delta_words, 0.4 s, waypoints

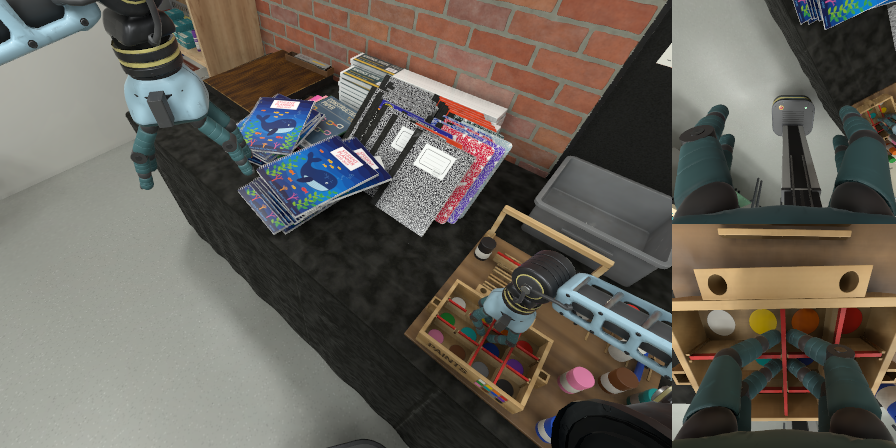R 330 671 258, 0 100 1, 74 1 -67, 4, tips 19 -10 130, 19 10 131, -19 11 131, -19 -9 131. L -192 292 342, 0 100 0, 98 0 21, 112, tips 19 66 131, 19 -66 131, -19 -66 131, -19 66 131. Base. Camera 718, 0 78 63, 100 0 0

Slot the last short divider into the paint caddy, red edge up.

R right 11 up 26 away 9 cw 7 open 4t500498500i500502500m500500500r500497500 L right 0 tipaway 0 B500500500
